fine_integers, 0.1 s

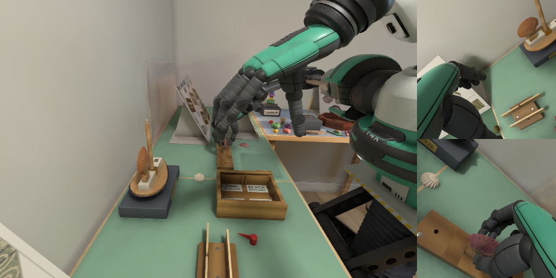R 456 -284 77, 0 0 -100, 100 4 0, 24, tips 15 27 124, 24 66 125, 6 66 125, -10 40 66, -21 39 60. L 439 150 303, 0 0 -100, -100 0 0, 96, tips 15 12 123, 21 -106 124, 4 -106 125, -13 -107 122, -28 -104 102. Camera 510 427 406, 2 -91 -41, -100 -3 3
45584,-28372,7683,21728,22641,-35,2386,1484,2726,12449,2388,6601,12507,616,6621,12521,-983,4032,6635,-2132,3895,5973,43874,14966,30273,22216,-22204,-5,9600,1510,1200,12309,2106,-10568,12423,399,-10623,12529,-1252,-10688,12155,-2813,-10444,10218

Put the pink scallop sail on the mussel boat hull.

45579,-28364,7699,21727,22645,-30,1766,1484,3325,12449,2388,6201,12507,616,6121,12521,-987,4037,6641,-2143,3883,5931,43875,14956,30274,22218,-22207,4,9600,1510,1199,12309,2106,-10568,12422,399,-10623,12529,-1252,-10688,12155,-2813,-10444,10218
